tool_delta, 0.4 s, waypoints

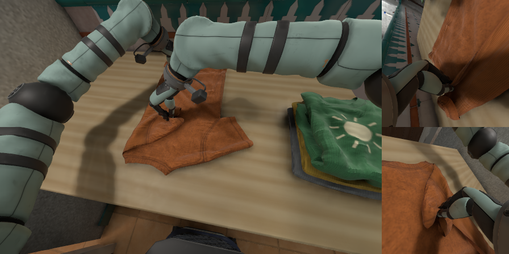R -86 310 246, 7 100 0, -100 7 -1, 0, tips 14 32 106, 19 44 106, 3 39 106. L -72 308 470, -14 92 38, -99 -14 -1, 0, tips 13 -30 105, 18 -41 105, 3 -39 106. Base. Head 10 33. Camera 1125, -6 83 55, 100 7 0

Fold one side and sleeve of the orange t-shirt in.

R502500499495500500500t499497497i499508499m500513499 L499499499508504498501t501501497i500490500m500484500
